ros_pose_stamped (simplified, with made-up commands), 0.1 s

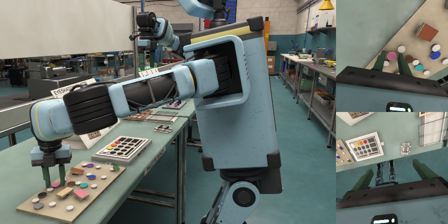R 389 -187 356, 0 0 -100, 0 -100 0, 110. L 495 359 25, 0 0 -100, -86 -50 0, 34. Base. Camera -89 964 467, 30 -92 -26, -95 -31 0
right_pose: {position: {x: 0.3890, y: -0.1873, z: 0.3562}, orientation: {x: 1.000, y: 0.000, z: 0.001, w: 0.002}}
right_gripper: {position: 0.1100}
left_pose: {position: {x: 0.4953, y: 0.3590, z: 0.0251}, orientation: {x: 0.867, y: -0.499, z: -0.001, w: 0.000}}
left_gripper: {position: 0.0340}
base: {forward: 0.0000, left: 0.0000, turn_left: 0.000}

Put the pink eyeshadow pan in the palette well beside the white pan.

left_pose: {position: {x: 0.4950, y: 0.3594, z: 0.0252}, orientation: {x: 0.868, y: -0.496, z: -0.001, w: 0.000}}
base: {forward: -0.0001, left: 0.0000, turn_left: 0.000}
